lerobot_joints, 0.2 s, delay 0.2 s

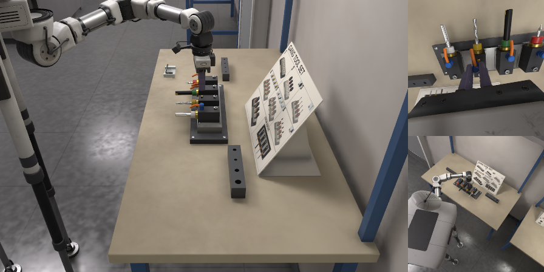R joints -27 99 88 97 81 91 128, 723 -200 1004, 0 0 -100, 33 94 0, 15. Torso joints 677. Base. Camera 221 -1259 1610, 35 74 -57, 90 -44 0
{"j1.pos": -26.6, "j2.pos": 98.9, "j3.pos": 87.6, "j4.pos": 97.4, "j5.pos": 80.7, "j6.pos": 91.5, "j7.pos": 128.3, "grip.pos": 13, "t1.pos": 676.8, "forward.pos": 0.0, "left.pos": 0.0, "turn_left.pos": 0.0}

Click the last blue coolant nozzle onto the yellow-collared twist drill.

{"j1.pos": -27.5, "j2.pos": 97.5, "j3.pos": 88.8, "j4.pos": 97.8, "j5.pos": 82.6, "j6.pos": 90.4, "j7.pos": 135.0, "grip.pos": 0, "t1.pos": 676.8, "forward.pos": 0.0, "left.pos": -0.2, "turn_left.pos": 0.0}
